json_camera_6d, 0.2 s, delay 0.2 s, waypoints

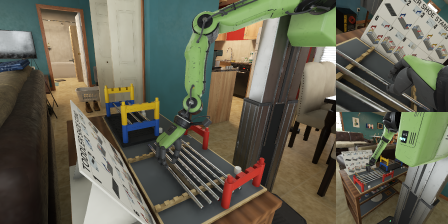R 6 180 632, 1 93 36, -87 18 -45, 18, tips 15 31 124, 23 63 126, 6 63 125, -10 40 66. Base. Camera 441, 3 -94 -34
{"arm": {"position": [0.006, 0.180, 0.632], "rotation": [0.488, 0.316, -0.814, -0.873, 0.183, -0.453], "gripper": 0.018, "thumb": [0.015, 0.031, 0.124], "index": [0.023, 0.063, 0.126], "middle": [0.006, 0.063, 0.125], "ring": [-0.010, 0.040, 0.066]}, "base": [0.000, 0.000, 0.000]}

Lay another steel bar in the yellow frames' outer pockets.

{"arm": {"position": [0.003, 0.196, 0.635], "rotation": [0.487, 0.316, -0.814, -0.873, 0.190, -0.449], "gripper": 0.018, "thumb": [0.015, 0.030, 0.124], "index": [0.023, 0.063, 0.126], "middle": [0.006, 0.063, 0.125], "ring": [-0.010, 0.040, 0.064]}, "base": [0.000, 0.000, -0.001]}
